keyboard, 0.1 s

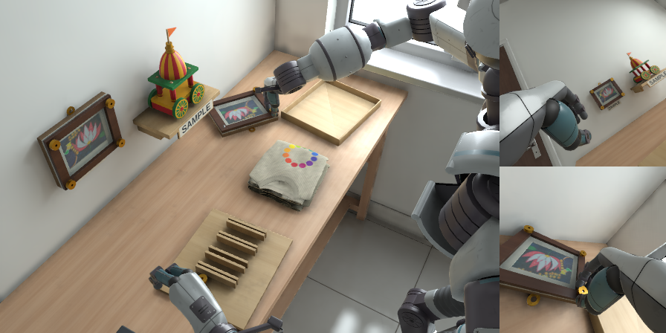R 69 1061 1358, -1 100 6, -17 -6 98, 14, tips 20 40 153, 34 73 154, 9 76 154. L -171 865 517, -56 64 53, 46 77 -44, 24, tips 21 -35 153, 30 -80 155, 6 -80 155. Base. Camera 1112, -1 71 71, 100 1 0

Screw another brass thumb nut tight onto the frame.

R> x14 L> x1
